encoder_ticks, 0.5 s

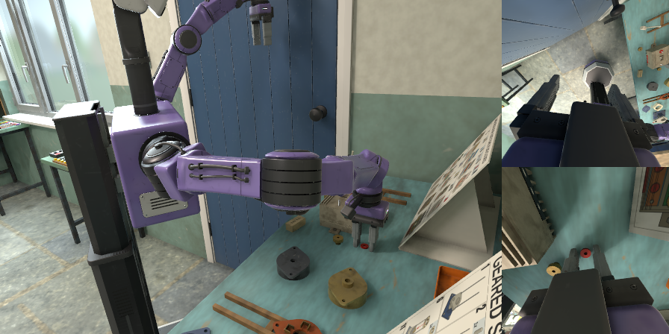R joints 107 60 58 99 -59 -86 25, 510 -323 12, 0 0 -100, 57 -82 0, 30. L joints 153 6 1 35 66 -162 68, 508 300 503, 0 0 -100, 0 -100 0, 94. Torso joints 671. Base. Camera 25 -925 543, 29 88 -37, 94 -34 -8
3266,2731,2709,3173,1375,1075,2335,30,3791,2113,2061,2452,2797,209,2817,94,671,0,0,2048

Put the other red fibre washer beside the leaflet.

3374,2722,2737,3176,1505,927,2398,30,3787,2113,2061,2446,2804,200,2825,94,671,0,0,2048
